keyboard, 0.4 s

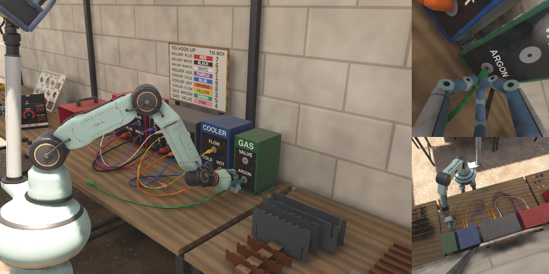R 133 716 1472, 64 41 65, 76 -46 -46, 9, tips 0 -14 145, 7 4 142, -13 8 145. Base. Camera 782, 0 33 94, 100 -1 0

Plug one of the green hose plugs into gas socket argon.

> d3 f1 w2 x9 thumb 0 1 -1
